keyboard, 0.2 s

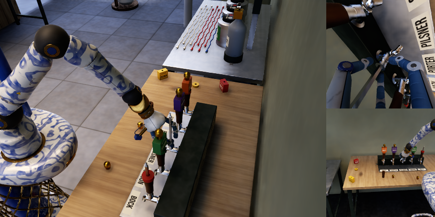R -3 805 728, 54 82 -18, -11 28 95, 39, tips 0 -28 146, 24 14 147, -24 14 146. Base. Camera 941, -3 66 75, 100 4 0

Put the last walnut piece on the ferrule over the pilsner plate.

> a5 r3 w2 z7 thumb 0 -6 0 index 4 2 0 middle -5 3 0
